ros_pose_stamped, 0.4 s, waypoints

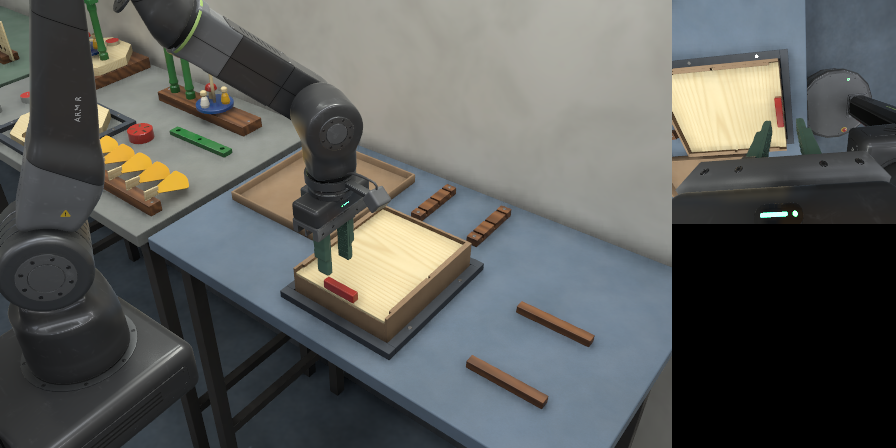R 357 -246 128, 1 0 -100, -100 3 -1, 34. Base. Camera -235 -764 768, 61 53 -59, 63 -77 -4
pose: {position: {x: 0.3567, y: -0.2463, z: 0.1279}, orientation: {x: -0.697, y: 0.717, z: -0.003, w: 0.002}}
gripper: {position: 0.0343}
base: {forward: 0.0000, left: 0.0000, turn_left: 0.000}

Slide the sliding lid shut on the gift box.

pose: {position: {x: 0.3198, y: -0.2454, z: 0.1719}, orientation: {x: -0.696, y: 0.718, z: 0.001, w: -0.001}}
base: {forward: -0.0002, left: 0.0006, turn_left: 0.000}
